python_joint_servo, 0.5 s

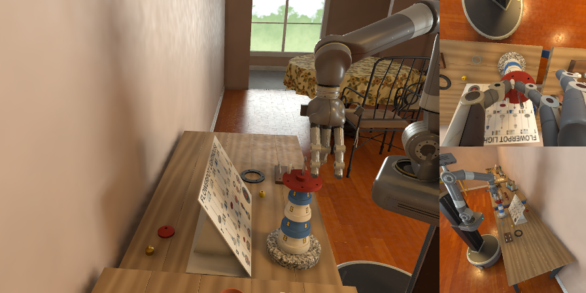R joints -14 -3 37 112 -17 83 -95, 298 340 331, -5 6 -100, -49 87 8, 5, tips 0 -15 175, 30 95 176, 0 13 177, -30 95 176. Torso joints 645. Base. Camera 72 1185 759, 50 -75 -43, -83 -56 1
arm.servo_j([-0.239, -0.050, 0.650, 1.946, -0.303, 1.442, -1.652])
arm.gripper.move(0.005)
arm.move_thumb(0.000, -0.015, 0.175)
arm.move_index(0.030, 0.095, 0.176)
arm.move_middle(0.000, 0.013, 0.177)
arm.move_ring(-0.030, 0.095, 0.176)
torso.move(0.645)
base.move(0.000, 0.000, 0.000)

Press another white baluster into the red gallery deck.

arm.servo_j([-0.247, -0.042, 0.656, 1.986, -0.283, 1.372, -1.635])
arm.gripper.move(0.000)
arm.move_thumb(0.000, -0.003, 0.170)
arm.move_index(0.030, 0.094, 0.176)
arm.move_middle(0.000, -0.005, 0.169)
